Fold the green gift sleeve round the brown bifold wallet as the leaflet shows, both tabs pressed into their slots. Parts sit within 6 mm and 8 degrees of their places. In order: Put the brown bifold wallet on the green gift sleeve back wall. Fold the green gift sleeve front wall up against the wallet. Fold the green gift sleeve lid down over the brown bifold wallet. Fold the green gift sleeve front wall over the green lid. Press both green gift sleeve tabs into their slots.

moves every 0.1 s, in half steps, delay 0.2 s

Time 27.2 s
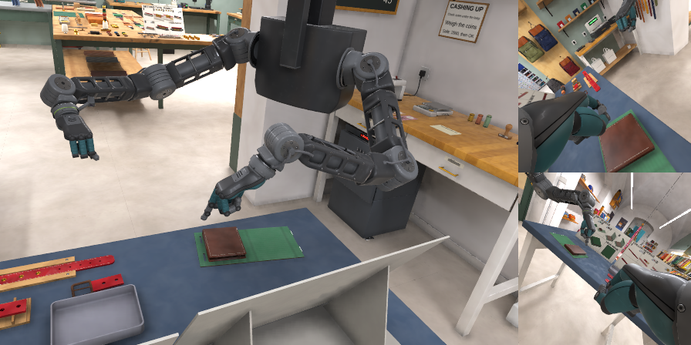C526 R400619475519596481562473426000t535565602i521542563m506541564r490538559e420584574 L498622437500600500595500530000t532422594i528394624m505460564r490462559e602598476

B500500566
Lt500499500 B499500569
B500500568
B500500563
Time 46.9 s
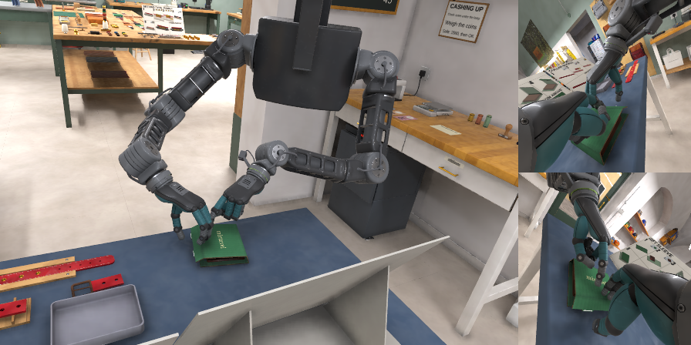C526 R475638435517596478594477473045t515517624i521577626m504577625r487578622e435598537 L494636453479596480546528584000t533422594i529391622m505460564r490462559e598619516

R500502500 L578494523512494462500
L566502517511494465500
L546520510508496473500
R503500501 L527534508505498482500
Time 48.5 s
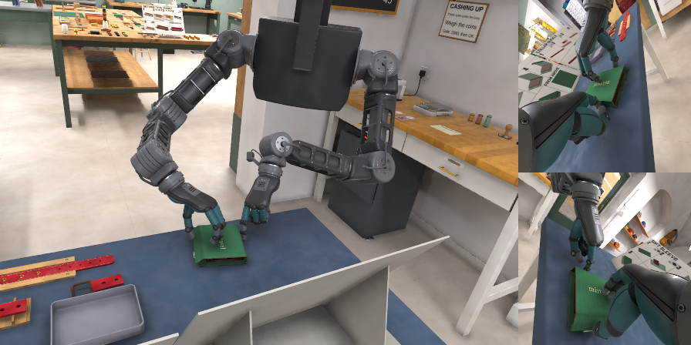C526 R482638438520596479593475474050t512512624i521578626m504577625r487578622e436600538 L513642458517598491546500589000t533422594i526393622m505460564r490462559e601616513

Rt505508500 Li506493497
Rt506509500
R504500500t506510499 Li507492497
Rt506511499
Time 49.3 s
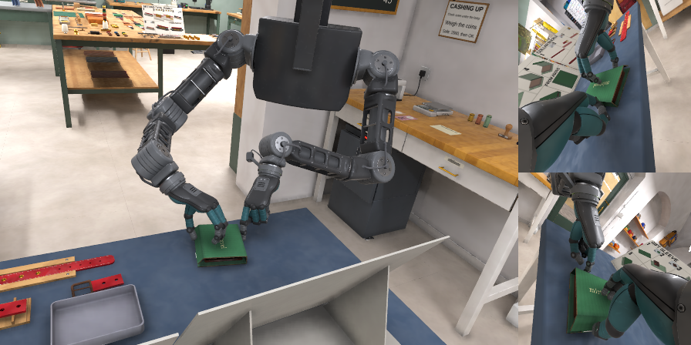C526 R483638438521596480593474475050t513512624i521577626m504577625r487577622e437600538 L513642458517598490546501589000t533422594i527392622m505460564r490462559e601616513

R506502504t503512499i500495499
R511502504t503504500i500504500m500502500r500506500
R515502504t504504500r500506500
Rt506506500 Li505493496
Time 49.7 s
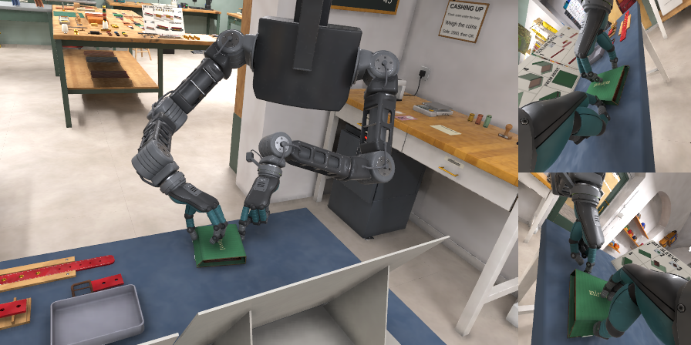C526 R483638438521596480593474475046t511512624i521572625m504574624r487573622e437601538 L513642458517598490546501589000t533422594i530390621m505460564r490462559e601616513

Rt507509500 L495500502
R500500500500500500500t508512500 L500500500500500500500
Rt509513500 Li504493497
Rt509514499
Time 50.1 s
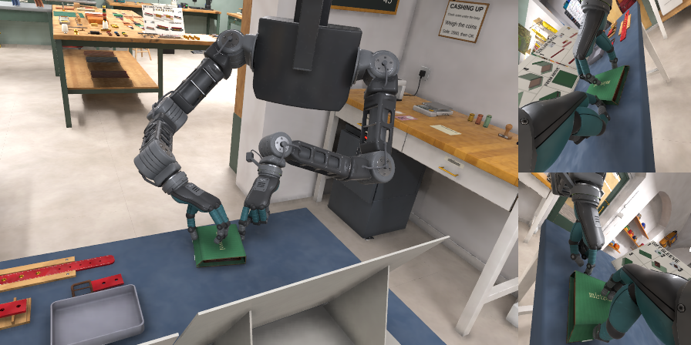C526 R484638438521596479593475475052t510509624i521577625m504577625r487578622e437601538 L513642458517598490546501589000t533422594i530390621m505460564r490462559e601616513

R503502503t509513499 Li503495498
Rt509514499 Li502495498
hold
R511504504501502497500t508513499
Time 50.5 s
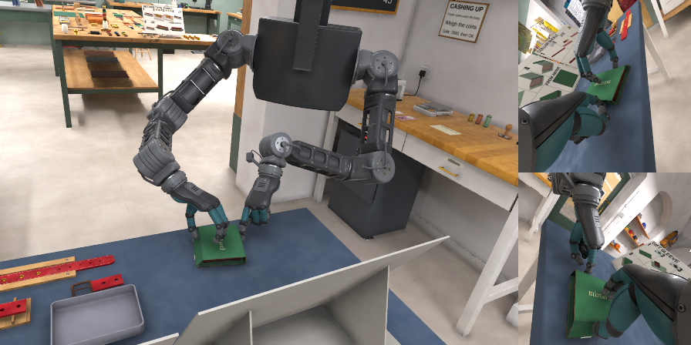C526 R484638438520596479594475475049t514513624i521577625m504577625r487578622e437601538 L514642458517598490545501589000t533422594i530389621m505460564r490462559e601616513

R518504505502502495500t507513498 L496500502
R518504505t508514498 Li503494497
hold
Rt509517498
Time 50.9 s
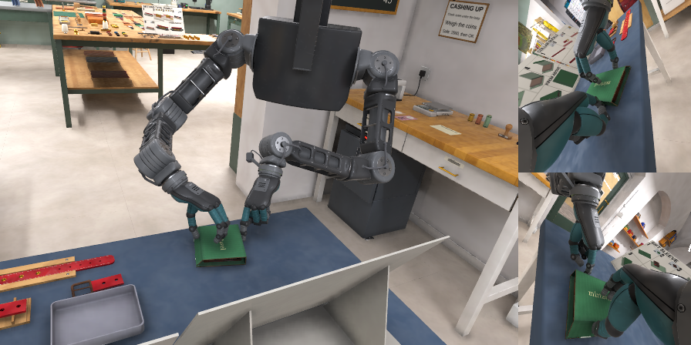C526 R484637438521596479593474474050t513512624i521577625m504577625r487578622e437601539 L514642458517598490545501589000t533422594i528390622m505460564r490462559e602616513

Rt509518498
Li505494496
R507506501502500495500t510519498 Li506494496
R500508500503500492500t510520497
R493510499503500492500t510520497 Li506494497
R493512499502498490500t509519497 Li506495497
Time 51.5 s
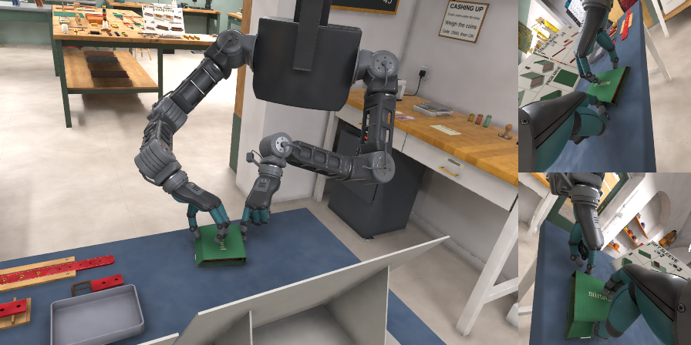C526 R484637438522596480593474474048t514514624i521577625m504577625r487578622e437601538 L514642458517598490544501590000t533422594i527391621m505460564r490462559e602617513

R497512499502498490500
R500514500503498492500t506513498 Li507495498
Rt504511498 Li507495498
Rt503508499
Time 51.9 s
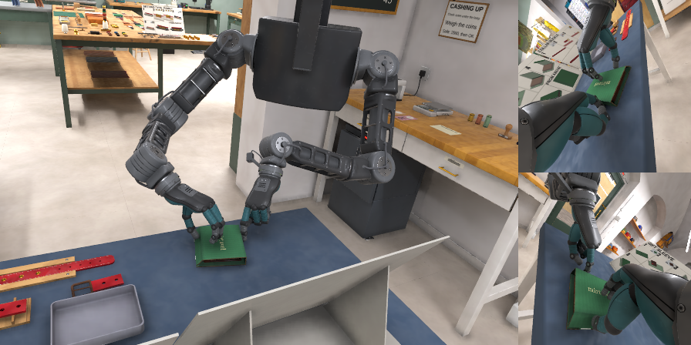C526 R481638437526595482592470475040t519522624i521577625m504577625r487578622e438600537 L514642458517598490544501590000t533422594i527392621m505460564r490462559e602616513

Rt501507499 Li507494497
Rt501505500
Rt500504500
R507518501500500496500t499503500
R503524501501500493500t499502500
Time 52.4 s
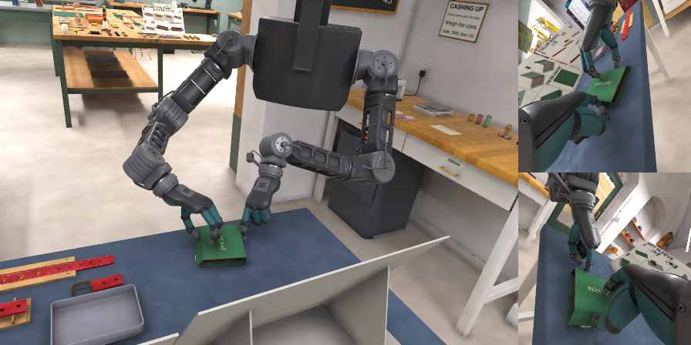C526 R481638437527595482592470475040t519522624i521577625m504577625r487578622e438600537 L514642458517598490544501590000t533422594i529391621m505460564r490462559e602616513

R503522501t499502500
Rt501501500 Li506494498
R506516504t501500501
Rt501499501 Li506493497
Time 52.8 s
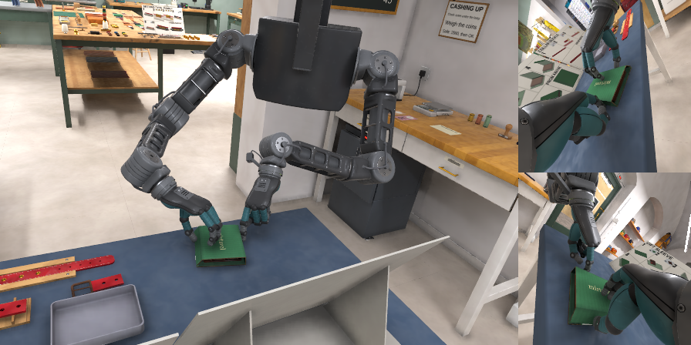C526 R481639437529594483591468475041t515521624i521577625m504577625r487578622e438600536 L514642458517598490544501590000t533422594i529391621m505460564r490462559e602616513

Rt501499501
Rt501498501 L495500504
R509512505499500498500t501498501
R514504507498500501500t501497501
R516502506t502497500
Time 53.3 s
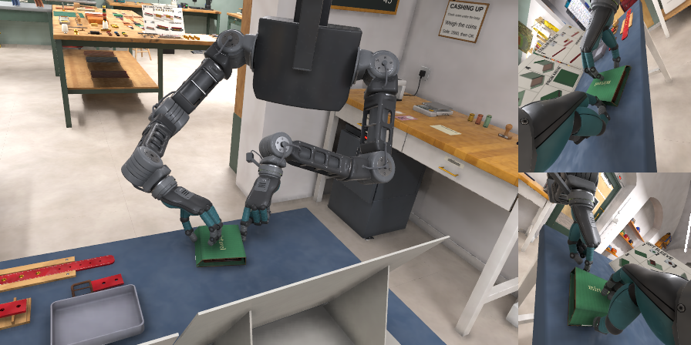C526 R481639437529594483591468475042t515520624i521577625m504577625r487578622e438601537 L514642458517598490544501590000t533422594i529390622m505460564r490462559e601616513

R513502505500502500500
R511502506500502500500t505502500 Li505494497
R511502506500500500500
R511502504500500500500t507507500
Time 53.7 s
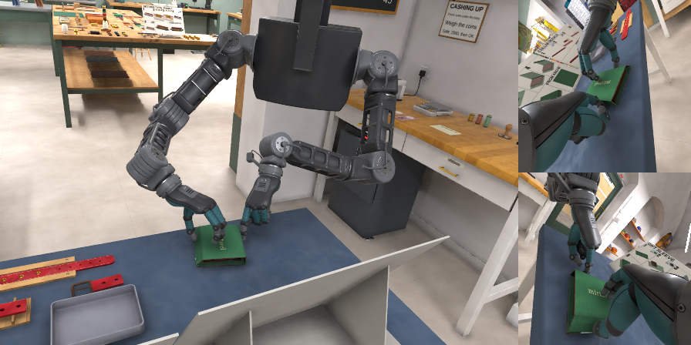C526 R483638438527595482592469474050t512511624i521577625m504577625r487578622e438601538 L514642458517598490545501590000t533422594i530390621m505460564r490462559e601616513

Rt508509500 Li504494497
R506504504t508511500
Rt509512499
Rt509514499 Li504494497
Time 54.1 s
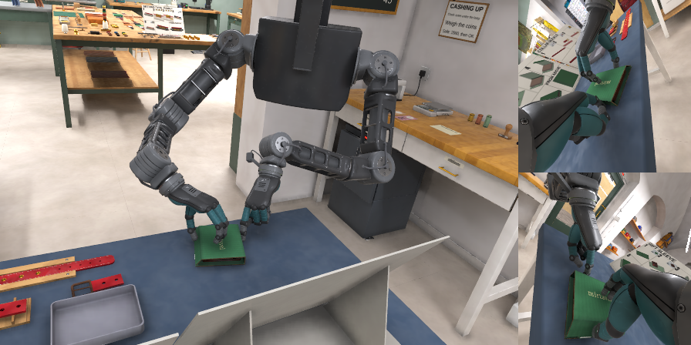C526 R484638438526595481592470475052t512510625i521577625m504577625r487578622e438601538 L514642458517598490545501589000t533422594i530390621m505460564r490462559e601616513

R509502505t510515499
R513502505t510515499 Li504494497
R515500504t511516499
R515502504t511517498 Li504494497
R515502504t511519498
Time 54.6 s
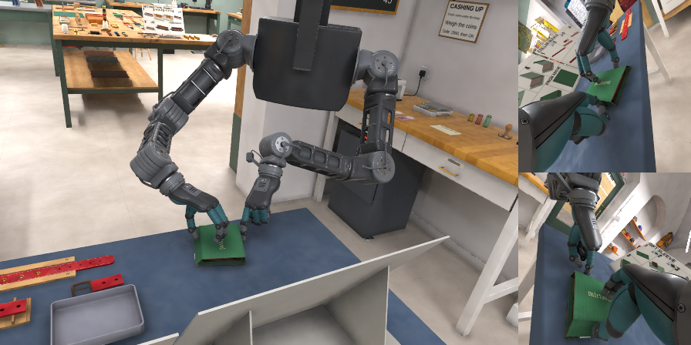C526 R484637438525595481592470475051t513510624i521577625m504577625r487578622e438601538 L514642458517598490545501590000t533422594i529390622m505460564r490462559e602616513

Rt511520498
R513504505t511520497
R513504505t511521497 Li505494496
Rt512522497
Rt511522497 Li506493496
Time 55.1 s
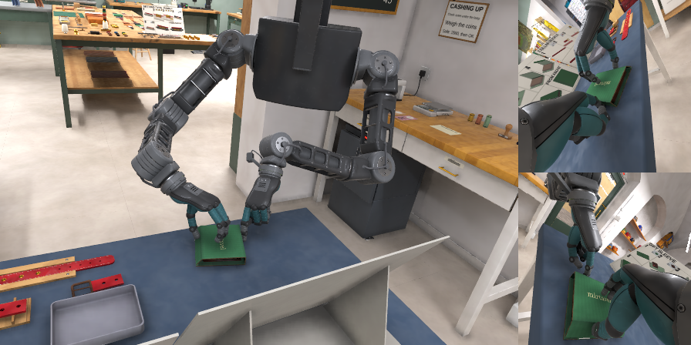C526 R485637438525595481592471475050t513512624i521577625m504577625r487578622e438601538 L514642458517598490544501590000t533422594i528390622m505460564r490462559e602617513

Rt511522497 Li507493497
R503506503501510497500t512523497 L499498494502514499500i507492496
R493508499500526500500 L509498481502528499500i507493496
R484510498500524500500t511521496 L510498483500526500500i508492496
R480510500502510495500 L505498491500514500500i507493497
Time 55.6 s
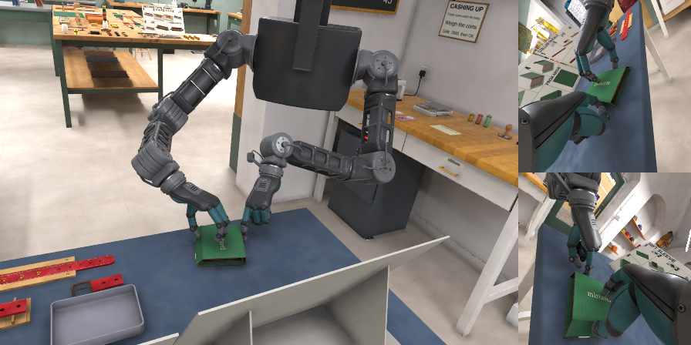C526 R484637438524595480592471472047t515515624i521577625m504577625r487578622e437601539 L514642458517598490547501588000t533422594i527392622m505460564r490462559e603616513

R478508499503502492500t508512497 L497498499
R480508498502500490500t506507498 Li504493497
R488506499500500491500t503501500
R501506502t500497501
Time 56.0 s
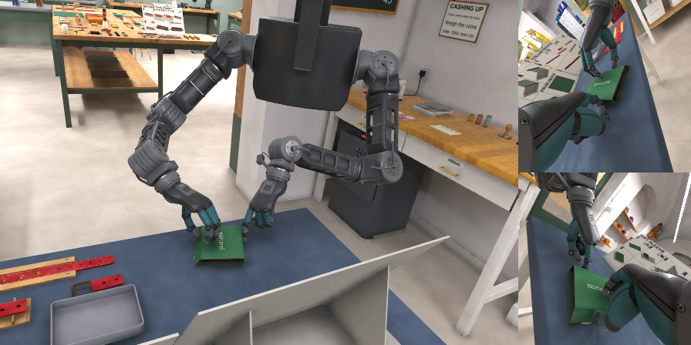C526 R479638437524595479588470463031t522530622i521577625m504577625r487578622e435602542 L517642455516598488556501583000t533422594i532390621m505460564r490462559e607615511

R510504502501498497500t498493502 L494498501i502495498
R515504504501498497500t497491502 Li501496498
R517506504500500496500t497490502 L494498501i501496498
R517508504502500495500t497491501 Li500495498
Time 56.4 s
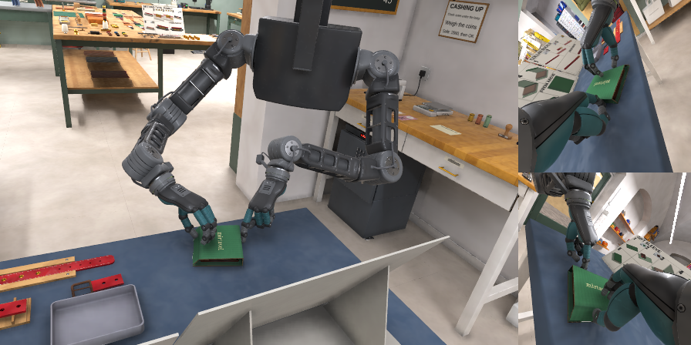C526 R479638437527594480587467464034t521528623i521577625m504577625r487578622e436603541 L516642455516598488556501583000t533422594i532389621m505460564r490462559e606615511

R515508504502498495500t498492501 Li500495498
R515510504500498496500t500494501
R515510504 L496498502
R513510505 Li501496498
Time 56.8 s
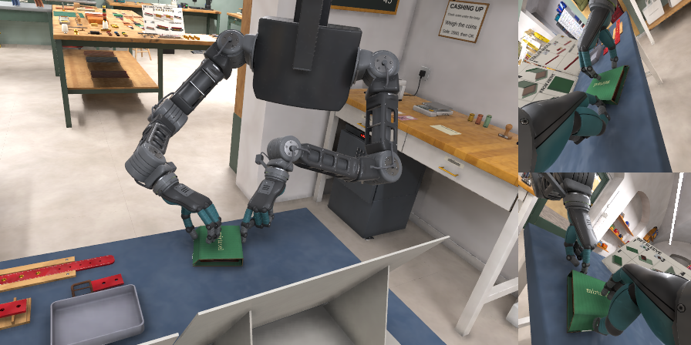C526 R482638438530593480586465464045t514516624i521577625m504577625r487578622e437603541 L516642455516598488556501583000t533422594i530389621m505460564r490462559e606615511

R513512505t505501500
R511512504t506503500
R511512504t507505500
Rt508507500
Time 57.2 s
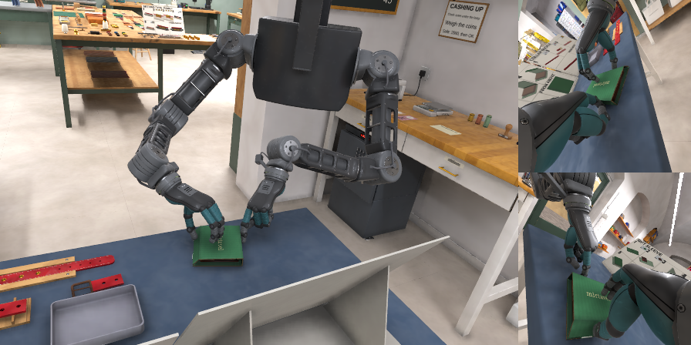C526 R483637438530593480586464464051t511511624i521577625m504577625r487578622e437604541 L516642455516598488556501583000t533422594i528390621m505460564r490462559e606615511

Rt509508500
Rt510510500
Rt510510500 L498500501500502500500
R502510504500506500500t511511500 L500500496500506500500
R492506501500512504500t511512500 L506498489500510500500
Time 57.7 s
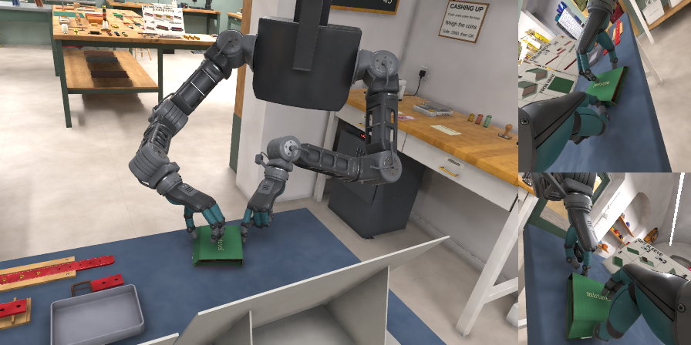C526 R483637438530593480586465464051t511511624i521577625m504577625r487578622e437604541 L516642455516598488556501583000t533422594i528390621m505460564r490462559e606615511

R483502501500512504500t511512500 L506498489500510500500i503495498
R478496499500506504500 L500498496i503496498
R477492497500504504500
R477492497500502504500t501503499 Li502498499
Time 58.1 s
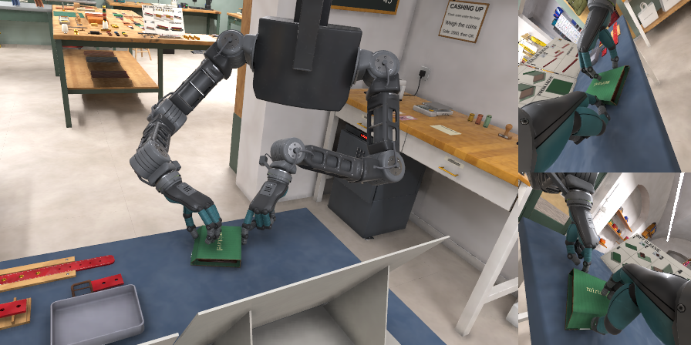C526 R480637437524594478586468459041t521520625i521577625m504577625r487578622e435603543 L517642453515598487561501579000t533422594i529388621m505460564r490462559e608615510

R486496497t499500500
Rt497498500 Li500501500
Rt496496500 Li499502501
Rt495496500 Li498503501
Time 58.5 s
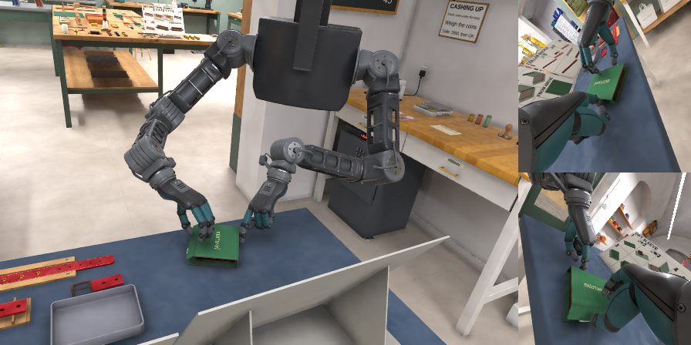C526 R477636437522595477586470458039t522523624i521577625m504577625r487578622e434602543 L516642453515598487561501579000t533422594i531386620m505460564r490462559e608614510

Rt496496500
Rt496496500 Li499502501
hold
Rt499497500
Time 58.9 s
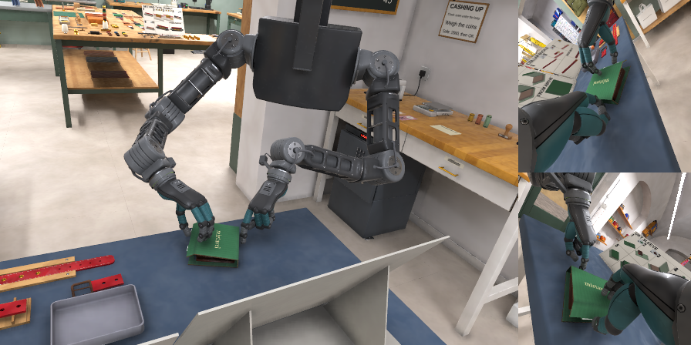C526 R477636437522595477586470458044t516518624i521577625m504577625r487578622e434602543 L516642453515598487561501579000t533422594i529390621m505460564r490462559e608614510

Rt500499500
R498502501500502500500
R492502506499508498500m499501500e489500514 L500502491500508500500
R486504508499512494500e484502522 L502502484500514500500
R485506506501508488500e494506516 L501500487500512500500
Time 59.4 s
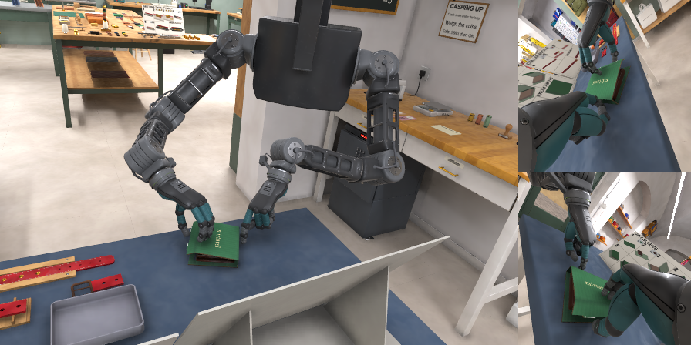C526 R476636437522595477585470457046t515516624i521577625m504577625r487578622e433602544 L516642453515598487562501579000t533422594i529390621m505460564r490462559e608614510

R490506502501502487500m500500501
L499500498
R498502501
Rm500499500
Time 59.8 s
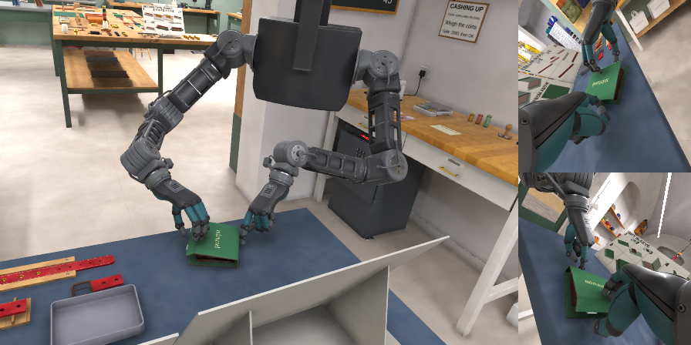C526 R474637438528593476581464453046t515516624i521577625m503578625r487578622e432603547 L517642451514598486567501574000t533422594i529390621m505460564r490462559e609613509

hold
hold
R508498499500500504500m501498499 L498500501
R515496500500502511500 L496500500
R518498501
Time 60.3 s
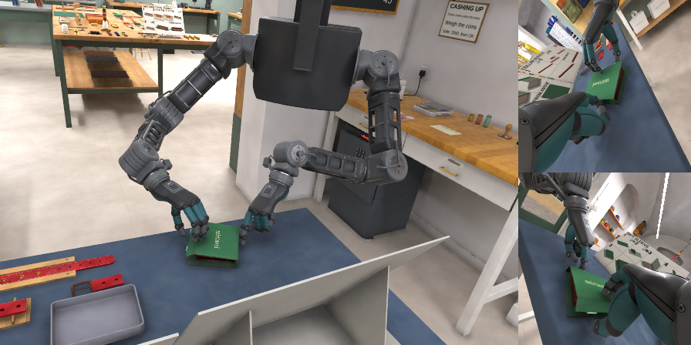C526 R475637438527593476581465453046t515516624i521577625m504577626r487578622e432603547 L516642451514598486567501574000t533422594i529390621m505460564r490462559e609613509

R518502501
R516502502 L498500501
R515502500499500498500
R515504500500498496500 L496502500i501498499
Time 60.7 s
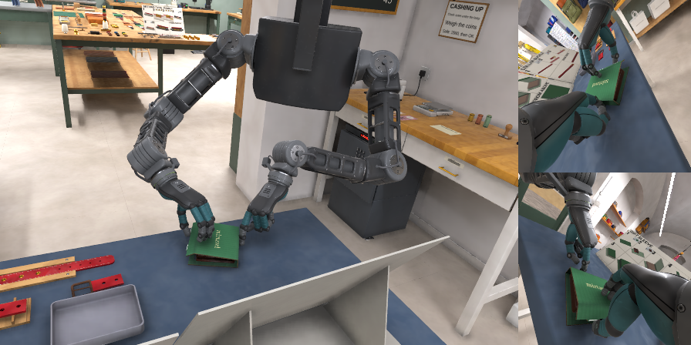C526 R478637438523594476582468452047t514514624i521577625m504576625r487578622e432603547 L516642451514598486567501574000t533422594i528391622m505460564r490462559e608613509

R514504503502498495500t503504500m500501501
R514502503500498496500t504507500
R513502501500498496500t505509500 Li503495498
R515504500t505511500m499501501
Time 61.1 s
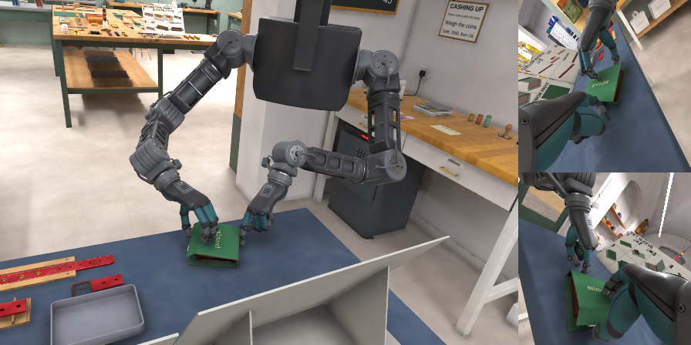C526 R480637438526594476581465453052t512510624i521577625m504577625r487578622e433604546 L516642450514598486567501575000t533422594i527393622m505460564r490462559e608613509

R516504502501500497500t506512500 Li504494498
Rt507514500 L496500502
Rt508516500m500502501 Li505493497
Rt508517500 Li505494497
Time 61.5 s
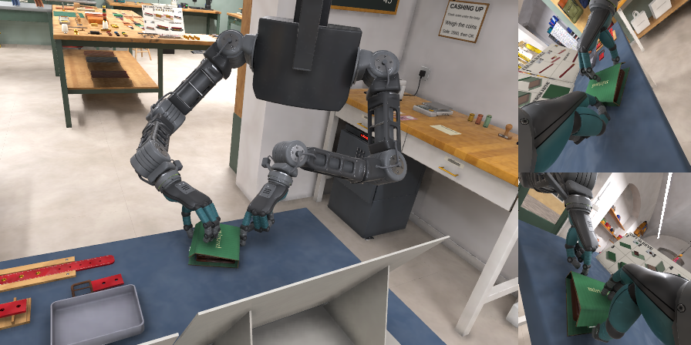C526 R481637438528593476581464454053t512509624i521577625m503577625r487578622e434604546 L516642450514598486566502575000t533422594i527393623m505460564r490462559e609613509

Rt508518499
Rt508518498 Li506493497
Rt509519498m501501501 Li506492496
Rt509519498 Li506491496
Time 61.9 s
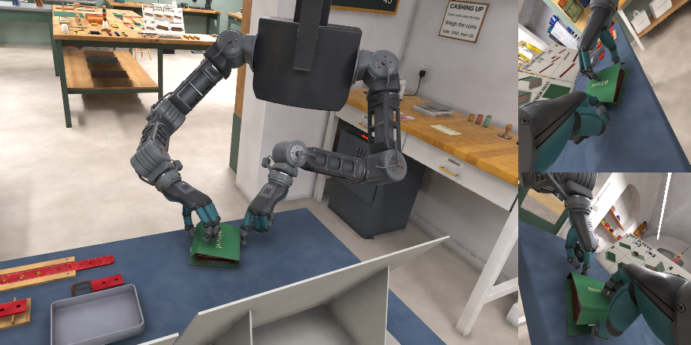C526 R481637438528593475581463454051t513512625i521577625m504578625r487578622e434605547 L516642450514598486566501575000t533422594i527393623m505460564r490462559e609613509

Rt509519497 Li507491496
Rt509520497 Li507490495
Rm500499502 Li507490495
Rt509520497 Li507490495
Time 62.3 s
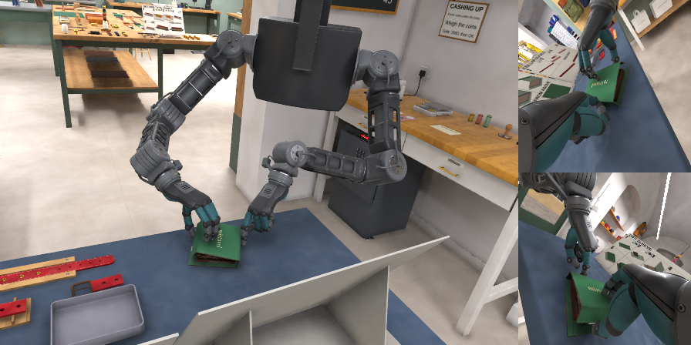C526 R481637438528593475581463454050t514513625i521577625m504579625r487578622e434605547 L516642450514598486566501575000t533422594i527393622m505460564r490462559e609613509

Li507489495
R512508503t509521496 Li508489494
R514508503505500498500m500498501 Li508489494
R517508504t509521496 Li508489494
R519510505505498498500t509521496m500497501
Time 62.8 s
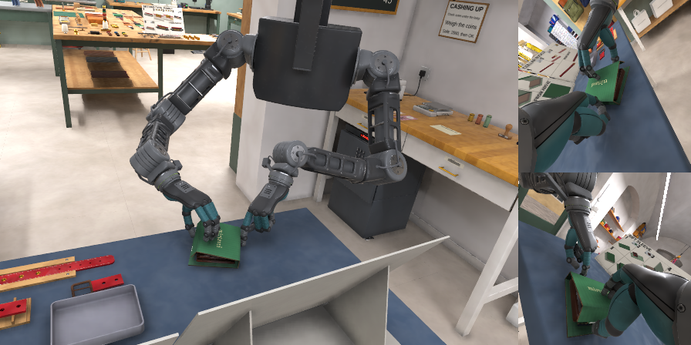C526 R481637438529592474580462454049t514514625i521577625m504579625r487578622e434605547 L516642450514598486566501575000t533422594i528392622m505460564r490462559e609613509

R519510505505498498500m500497502 L491500504
R519512505t509521496
R516512506 Li507488494
Rm500496501
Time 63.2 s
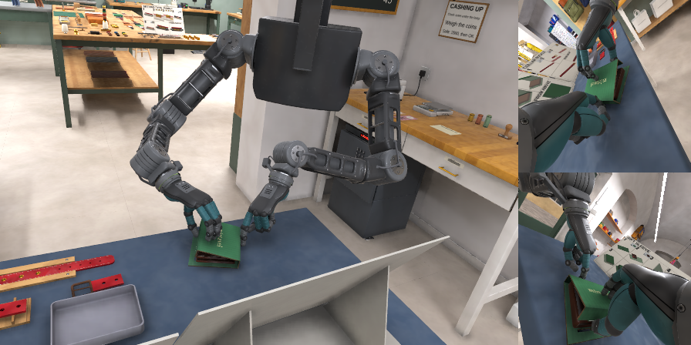C526 R483637438532592475580460455042t517521624i521577625m504579626r487578622e435605546 L516642450514598486566501575000t533422594i530389621m505460564r490462559e609613509

Rt506513497
Rt505511498m501496500
Rt504510498 Li505491496
Rt504508498m501496499
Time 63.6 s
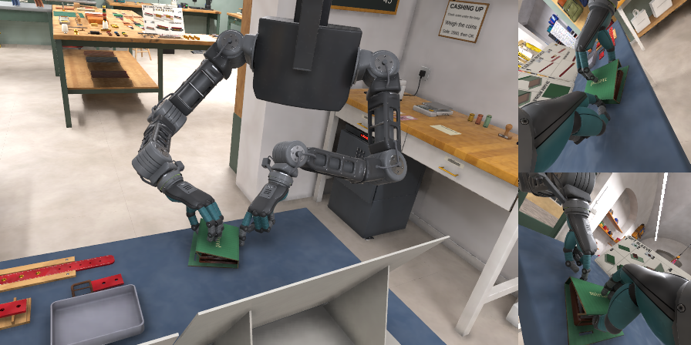C526 R483637438531592475580461454040t518523624i521577625m503578627r487578622e435605546 L516642450514598486566501575000t533422594i530389621m505460564r490462559e608613509

R503508503504498498500t503507499 Li504491496
R495504498504496498500t503506499 L494500501500500500500
R489500496503498501500t502505499 L496500500
R486496497502500505500t501503500m501495499 L499498498i504491495
R485496500501500508500t500502500 Li502493496
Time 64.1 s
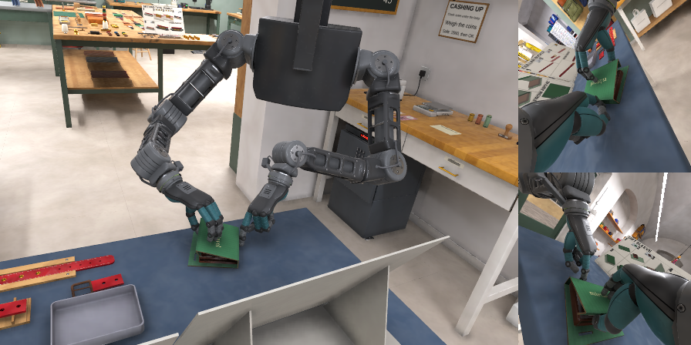C526 R482636438532592477580460455040t518523624i521577625m504578626r487578622e435605545 L516642450514598486565501576000t533422594i531387620m505460564r490462559e608613509

R485498500501502506500t499501500m500495498 Li501496498
R489498500502502504500t499501499 Li500499500
Rt498501499 Li496509504
R499500498501500502500t499501500m500496499 Li496510504
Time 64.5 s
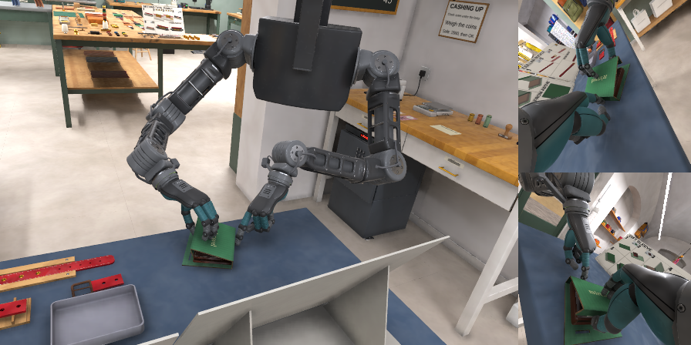C526 R479636437528593476581464454042t518520624i521577625m505577625r487578622e433603545 L516642450514598486566501575000t533422594i533379616m505460564r490462559e608613509

Rt499500500 Li496508503
Rt499500500m500498500
Rt499500500m500499500
Rt499500500m499500500
